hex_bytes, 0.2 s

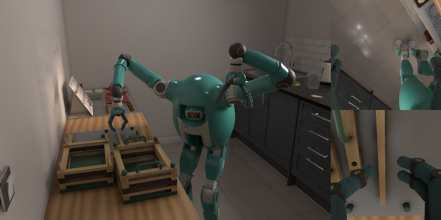R -305 659 1680, -3 100 -1, -95 -3 -31, 33, tips 0 -26 146, 12 24 147, -12 25 147. L 305 383 1265, 0 100 0, -88 0 47, 126, tips 0 75 145, 12 -74 147, -12 -74 147. Base. Camera 1552, -1 31 95, 100 2 0

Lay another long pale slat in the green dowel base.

8047F180A81C8077FEBC4800800800800800800800800800800800800800800800000800800800800800800800800800800800800
